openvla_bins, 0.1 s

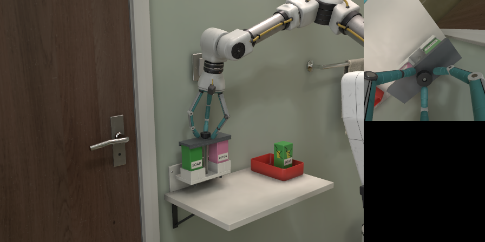R 75 39 1448, -9 93 36, -83 -27 49, 40, tips 0 -26 199, 23 13 199, -22 13 199. Camera 1351, -3 -97 -22

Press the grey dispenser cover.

128 128 128 132 92 114 58 128 128 128 128 128 128 128 128 128
